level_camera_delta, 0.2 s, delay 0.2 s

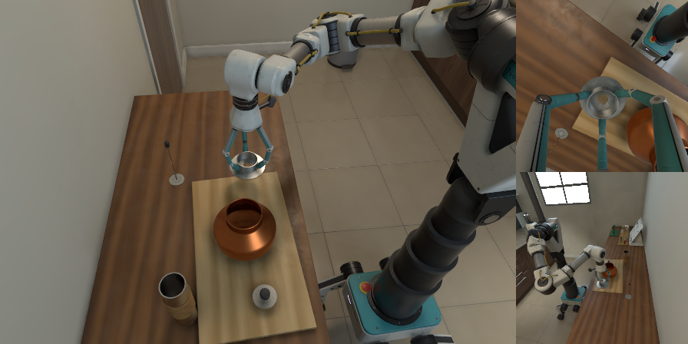R -30 723 655, 0 100 0, 14 0 -99, 53, tips 0 -31 199, 29 18 199, -28 17 200. Base. Camera 822, 0 76 65, 100 0 0

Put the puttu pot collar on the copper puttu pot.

R498422421499500499485t500516496i477486493m521488494 B500500500
